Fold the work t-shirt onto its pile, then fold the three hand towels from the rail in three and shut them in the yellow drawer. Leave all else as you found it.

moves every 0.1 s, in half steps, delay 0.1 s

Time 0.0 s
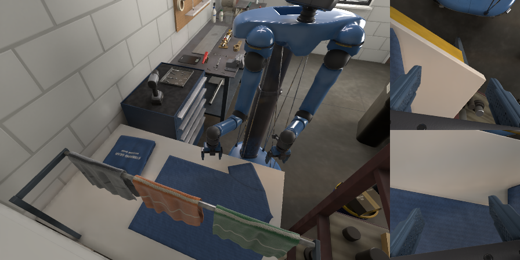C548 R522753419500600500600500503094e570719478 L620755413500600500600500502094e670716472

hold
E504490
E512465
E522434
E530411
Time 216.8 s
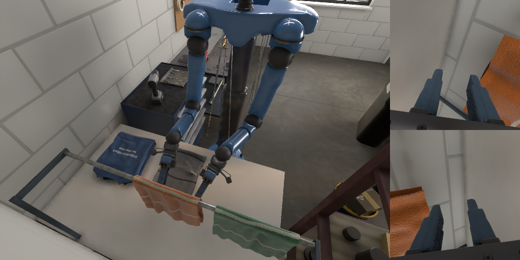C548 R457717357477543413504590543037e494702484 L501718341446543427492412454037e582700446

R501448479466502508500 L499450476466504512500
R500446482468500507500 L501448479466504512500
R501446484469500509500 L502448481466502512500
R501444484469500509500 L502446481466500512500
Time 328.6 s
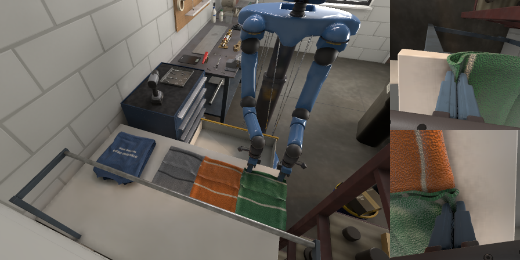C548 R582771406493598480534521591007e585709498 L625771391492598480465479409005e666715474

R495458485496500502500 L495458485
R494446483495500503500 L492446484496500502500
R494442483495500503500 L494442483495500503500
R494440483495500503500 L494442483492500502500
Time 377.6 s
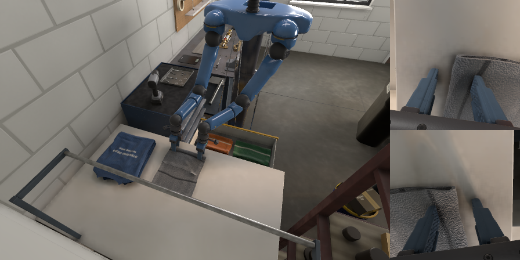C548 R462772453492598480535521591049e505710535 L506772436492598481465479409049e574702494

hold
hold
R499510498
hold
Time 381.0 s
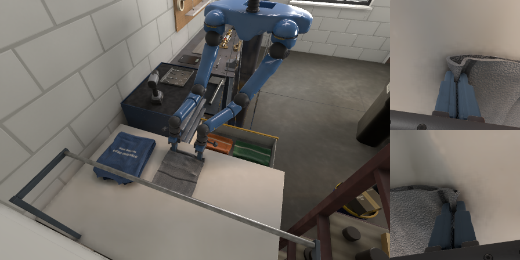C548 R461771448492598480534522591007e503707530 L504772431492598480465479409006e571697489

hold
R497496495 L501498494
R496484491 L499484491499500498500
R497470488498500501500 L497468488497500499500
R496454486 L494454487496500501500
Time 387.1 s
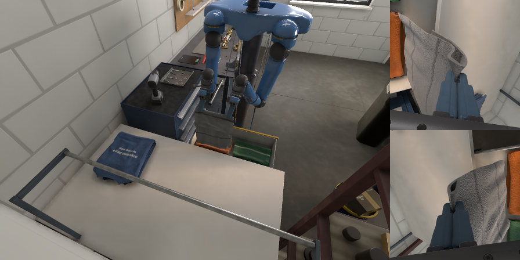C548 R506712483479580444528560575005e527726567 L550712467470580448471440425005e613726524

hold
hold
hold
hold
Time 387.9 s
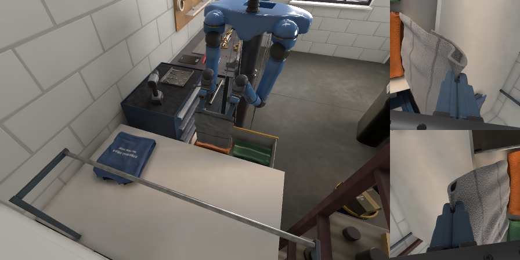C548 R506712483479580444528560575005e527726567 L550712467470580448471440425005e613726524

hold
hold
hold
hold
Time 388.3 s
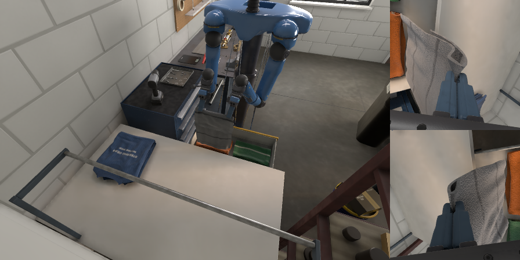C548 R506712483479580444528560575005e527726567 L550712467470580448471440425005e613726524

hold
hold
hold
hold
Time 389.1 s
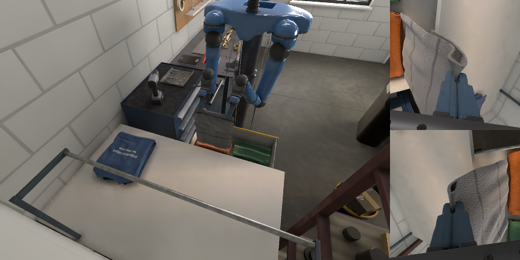C548 R506712483479580444528560575005e527726567 L550712467470580448471440425005e613726524

hold
hold
hold
hold
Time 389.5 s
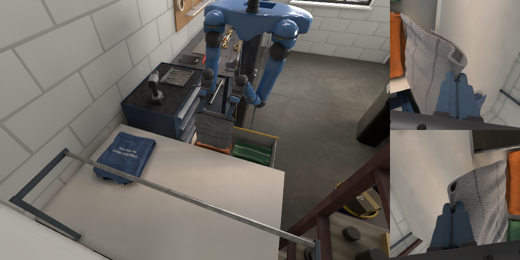C548 R506712483479580444528560575005e527726567 L550712467470580448471440425005e613726524

hold
R501500504502500499500 L499500506501498497500
R498502508 L498500508501496494500
R498502511 L498502511500494493500
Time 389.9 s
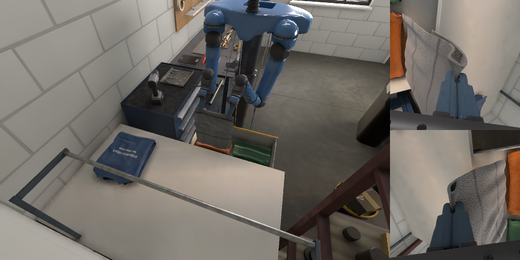C548 R506712484479581445528559575005e527726567 L550712468471580448471441425005e613726524

R500504512502500499500 L499504513500494493500
R500506512 L499506510500494493500
R499506510502500499500 L501508509501496494500
R500508507503500498500 L500508507501498497500
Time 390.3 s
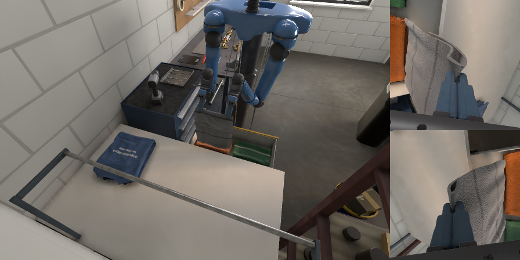C548 R506713486480581445529559576005e527726570 L549713470478581446471442424005e611725524

R502510506 L502508506501498497500
R502510506504500499500 L502510506502498496500
R501510504 L501512504503500498500
R501514504503500498500 L502514503504500499500
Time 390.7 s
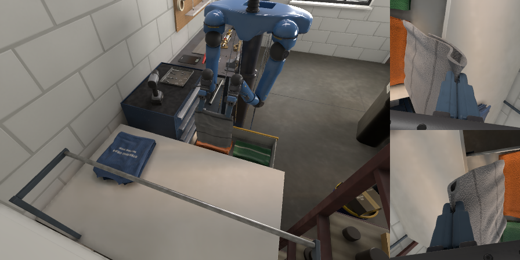C548 R506715488480582447529557577005e528726571 L550715471480582447471443423005e611726524

R502518503503500498500 L502516503506500498500
R502518503504500499500 L502518503
R502518503504500499500 L502518503503500498500
R502520503505500497500 L501518504505500497500
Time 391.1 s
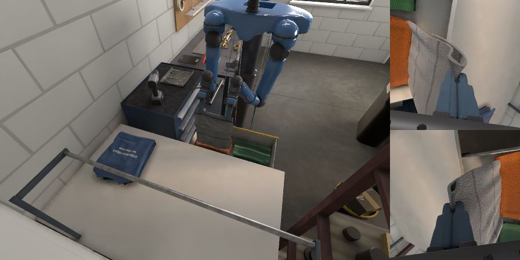C548 R506719488481584449529554579005e528726573 L550719472481584449471446421005e613726525

R502520506505500497500 L502520506506500498500
R502520511506500498500 L505522511506500498500
R505522516506500498500 L505522516506500498500
R509524521506500498500 L506522520506500498500
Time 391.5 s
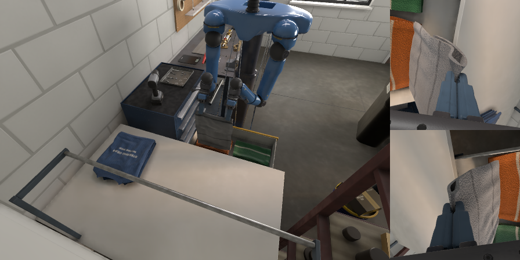C548 R507724490482586452530551581005e528727576 L551724473482586452470449419005e615726526

R511524524508500497500 L509524525508500497500
R511526528508500497500 L511528528508500497500
R511530531509500496500 L513530530509500496500
R512532533509500496500 L512530533509500496500
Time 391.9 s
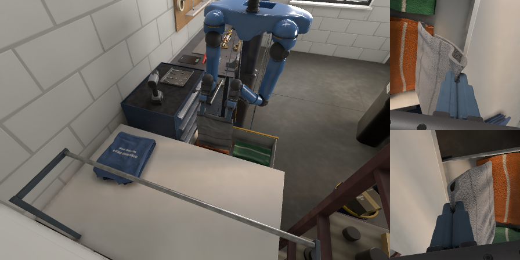C548 R509731496484589458532545583005e530727584 L553731480484589458469455416005e621727529

R512532533509500496500 L512530533509500496500
R511530531508500497500 L511532531508500497500
R511530528508500497500 L510532529508500497500
R510530527508500497500 L510532527508500497500
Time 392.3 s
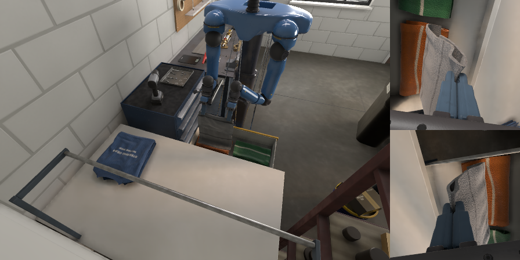C548 R511737502486592462532540586005e531726590 L555737486486592462468460414005e626727531

R510532527508500497500 L510532527508500497500
R510532527508500497500 L510532527508500497500
R510532527508500497500 L510532527509500496500
R510532527508500497500 L510530527509500496500
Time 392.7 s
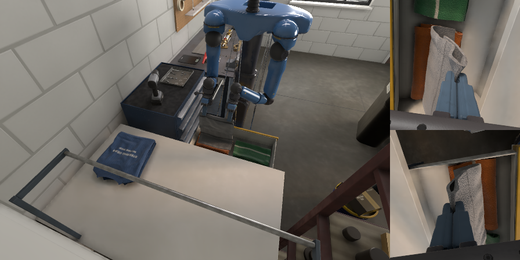C548 R514744508488594468533535588005e532725597 L557744492488594467467465412005e631727533

R510532527508500497500 L510532527508500497500
R510532527507500496500 L510534527508500497500
R510532527507500496500 L510532527508500497500
R510534527508500497500 L510532527508502497500
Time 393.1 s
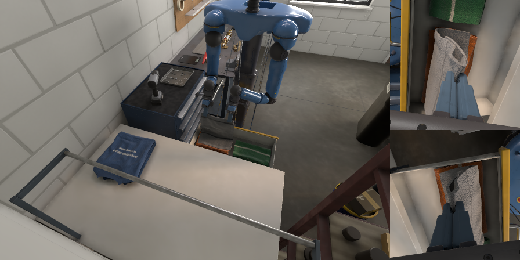C548 R516751514490596473534529589005e533724603 L560751498490596473467471410005e636726534

R510534527508500497500 L510534527508500497500
R508530523508500497500 L508530523506500498500
R506524520506500498500 L506524520506500498500
R505518516 L505518516
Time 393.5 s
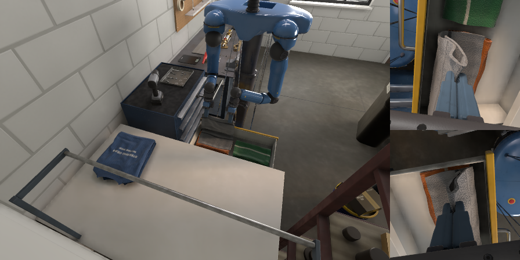C548 R518759520492597478534523591005e533722610 L562759504492597478466476409005e641725534

R504512509503500498500 L505512511504500499500
R502506506 L503506505
hold
hold
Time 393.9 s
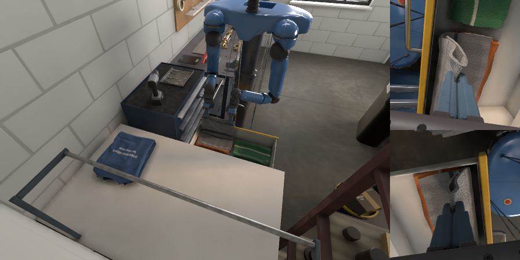C548 R519761522493598479535522591005e534722611 L563761505492598480466478409005e642725535

hold
hold
hold
hold
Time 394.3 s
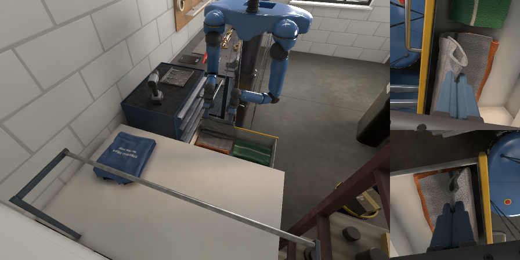C548 R519761522493598479535522591005e534722611 L563761505492598480466478409005e642725535

hold
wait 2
R501506497 L499506498
R499514496 L498514497
R498522494503500501500 L498522494502500499500
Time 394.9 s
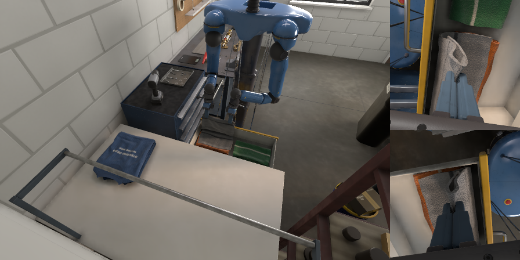C548 R519762521493598479535522591005e533722611 L562762505492598480466478409005e642725535

R497526492 L497526492
R496530491503500501500 L495530489503500498500
R496532486503500498500 L497530488503500498500
R496530483505500497500 L497530485503500498500
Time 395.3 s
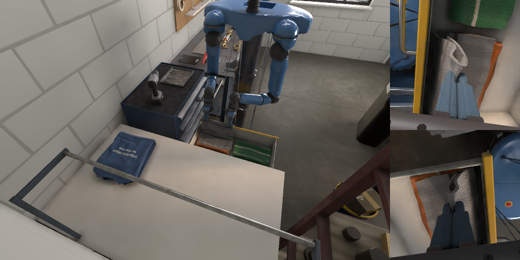C548 R518769519493598481535520592005e533723608 L561769502493598481466480408005e641725535

R495528482506500498500 L496530483506500498500
R494528480506500498500 L495528482506500498500
R493526478508500497500 L495526482508500497500
R493524478508500497500 L494526480508500497500
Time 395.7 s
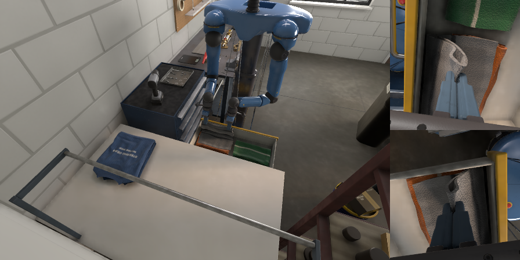C548 R517775515494599485535516592005e533724603 L561774499495599485465484408005e639726536

R492524477508500497500 L494524480508500497500
R493524476508500497500 L494522480508500497500
R493522476509500496500 L495522477508500497500
R492520474509500496500 L495524477509500496500
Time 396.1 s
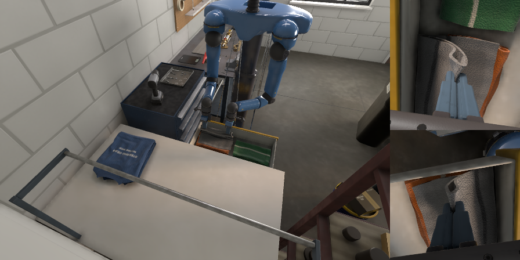C548 R515780509496600491535510593005e532726594 L559780494497600491465490407005e634726535

R492520474509500496500 L492522477509500496500
R493522476509500496500 L493520476509500496500
R492520477511500495500 L493520476511500495500
R492518474511500495500 L492520474511500495500
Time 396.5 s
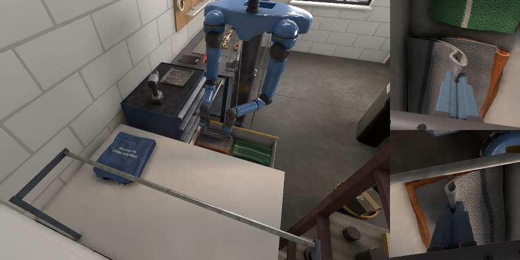C548 R513785504499600498535502594005e530727584 L558785489499600498465498406005e627727532

R492518474511500495500 L492518474511500495500
R492520474511500498500 L492518474509500496500
R491520472509500499500 L491518472509500496500
R491518472508500497500 L491518472508500497500
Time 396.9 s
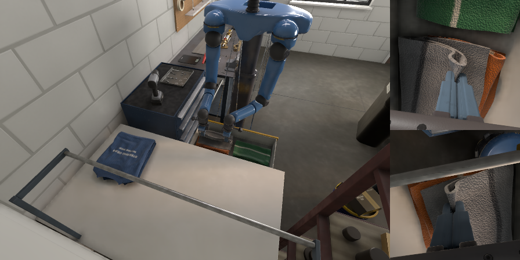C548 R512789498502600507535493593005e528726573 L556789483503600506465507407005e620727527

R492516474507500496500 L491518472506500498500
R491514475505500497500 L492516474506500498500
R492514477506500498500 L492512477505500497500
R493510483 L493510483503500498500
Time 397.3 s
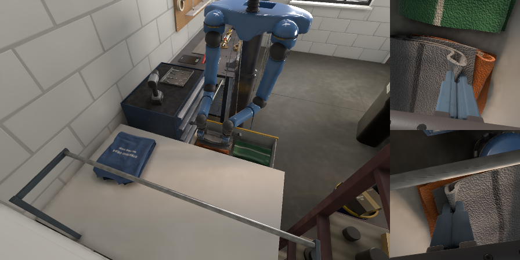C548 R510793492504599511535488593005e525725564 L554793477504599511465512407005e614726521

R496506486 L496508486
R498504494502500499500
hold
R500498500
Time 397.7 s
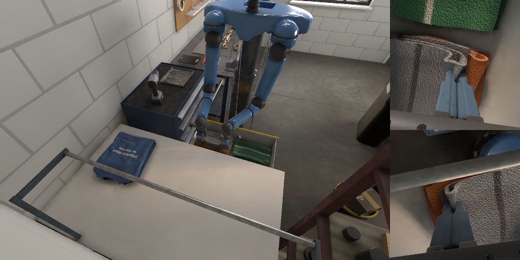C548 R509795490505599513535486593005e524724559 L553795474505599512465513407005e611725518

hold
R500500500500500500521 L500500500502500499521
R498500497 L498500497
R498500494 L498500494
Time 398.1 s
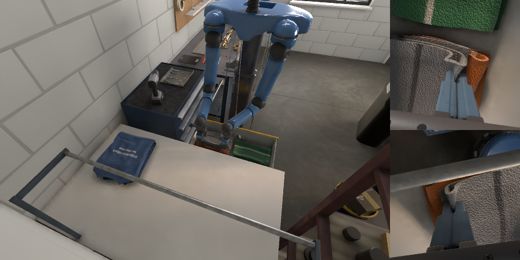C548 R509795490505599513535486593005e524724559 L553795474505599513465514407005e610725518

R498498494 L498500494
R498500494 L498498494
R497500492 L497498492
R496500491498500501500 L495500489498500501500
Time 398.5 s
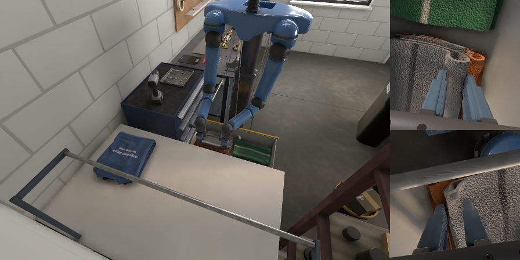C548 R508795488505599513535486593026e524723557 L553795473505599513465514407026e609724517

R493498486492500503500 L493500486493500504500
R492498481488500503500 L493498483489500505500
R494498480484500505500 L493498483486500504500
R493496483483500507500 L493498483484500505500
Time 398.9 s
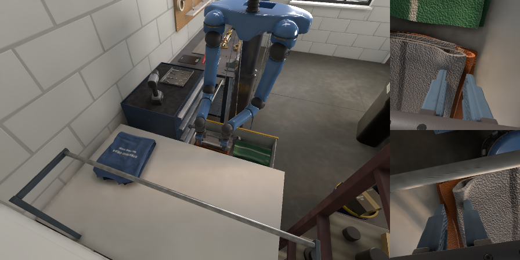C548 R507794484503600507535493593026e524724557 L551794469503600507465508407026e609724517

R495494484484500505500 L493494483484500505500
R495490484484500505500 L495490484484500505500
R496484486484500505500 L496484486484500505500
R497478492486500507503 L496478491484500505503
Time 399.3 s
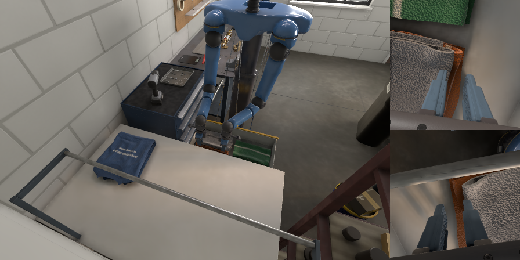C548 R505793481498600494535506593026e525724561 L550793466499600495465495407026e611725519

R499470496486500507500 L497468495486500507500
R499462498486500504505 L501462497487500506504
R499458498489500502500 L499460498491500504500
R499458498494500502504 L499458498492500503503
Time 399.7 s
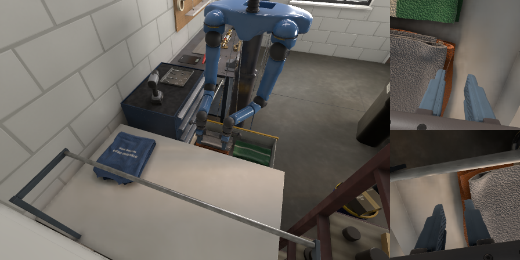C548 R505784480494598483535518592031e526726568 L549785465494599484465483408030e616726523

R499460498497500502500 L499460498
R499460498498500501503 L499460498497500499503
R499460498498500501500 L499458498
R499458498498500501503 L499458498498500501504
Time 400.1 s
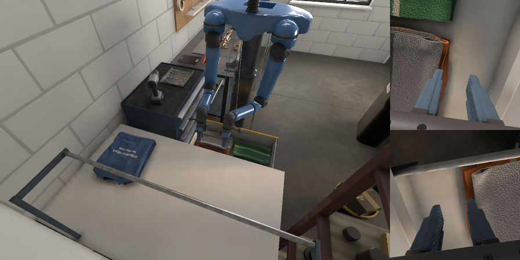C548 R505776479493598481534520592036e527726568 L549777464493598482465481408036e616726524

R500458500 L499458498
R502460499500500500504 L502460499500500500503
R502464499 L502464499
R500466500 L499468498
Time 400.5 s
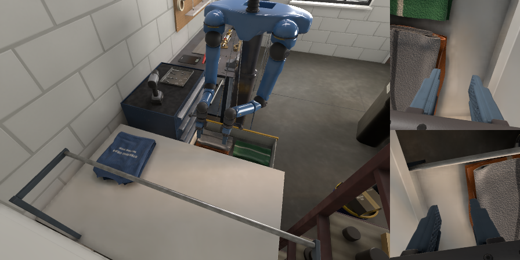C548 R505768479493598480534521592043e526726567 L549768464493598481465480408043e615726523

R500472500 L499474498
R499480498 L500480500
R500490500 L500488500
L500496500500500500503
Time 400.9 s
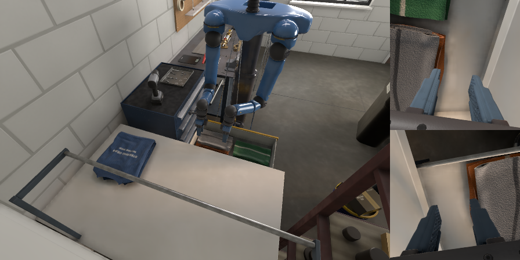C548 R505762479493598480534521592043e526726566 L549762464493598481466480408043e614726522

hold
hold
hold
hold
hold
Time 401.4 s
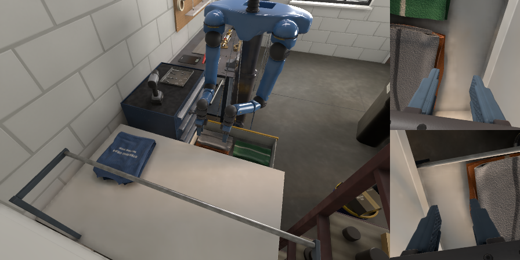C548 R505762479493598481534521592043e526726566 L549762464493598481466480408046e614726522

hold
R505500511500500500497
R510500527500500500494
R516500539
R521500546500500500489
